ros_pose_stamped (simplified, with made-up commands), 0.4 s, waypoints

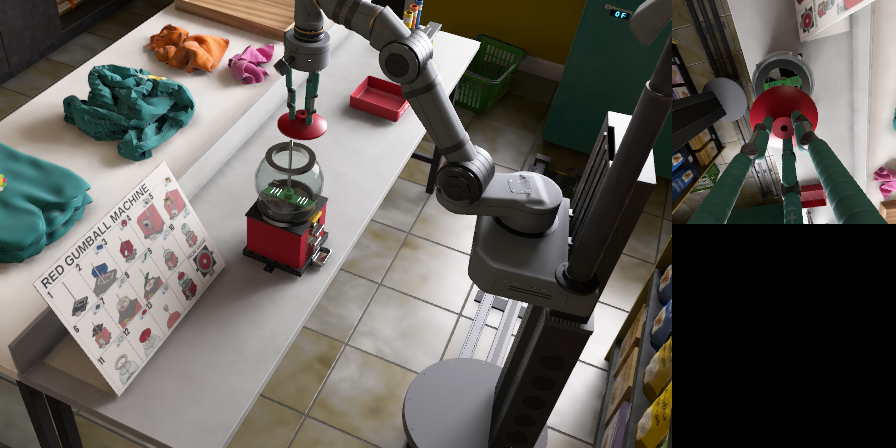R 603 -50 398, 0 2 -100, 93 36 1, 33. Base. Camera 246 1312 1362, 13 -72 -68, -96 -25 8
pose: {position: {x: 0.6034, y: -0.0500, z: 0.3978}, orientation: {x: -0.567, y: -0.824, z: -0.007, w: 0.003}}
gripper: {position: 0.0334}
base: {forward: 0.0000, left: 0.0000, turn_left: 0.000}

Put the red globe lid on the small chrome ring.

pose: {position: {x: 0.6157, y: -0.0092, z: 0.3917}, orientation: {x: -0.565, y: -0.825, z: -0.004, w: 0.004}}
gripper: {position: 0.0231}
base: {forward: -0.0001, left: -0.0006, turn_left: 0.000}
